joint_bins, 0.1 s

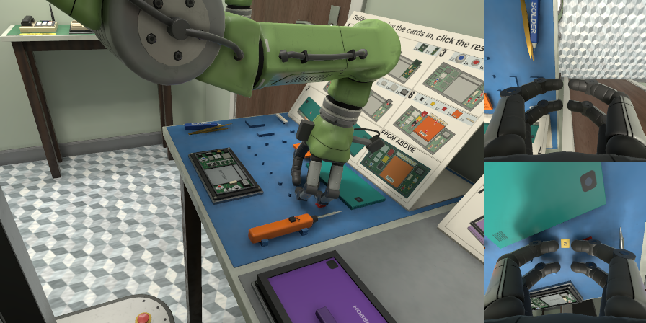R joints -10 -6 44 48 146 116 -96, 454 -106 1, -16 6 -99, -37 -93 0, 16, tips 19 -16 130, 18 16 130, -18 16 130, -18 -15 131. L joints 9 -9 32 85 128 138 28, 455 256 85, 1 0 -100, 0 100 0, 6, tips 19 11 130, 18 -11 130, -18 -11 131, -18 11 130. Torso joints 817. Base. Camera 147 -485 350, 36 77 -53, 92 -39 6

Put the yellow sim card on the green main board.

128 128 128 128 128 128 128 25 128 130 128 128 125 127 128 126 128 128 130 128 128 128 128 128 128 128 128 12 128 128 128 128 128 128 128 128 128 128 128 128 128 128 128 128
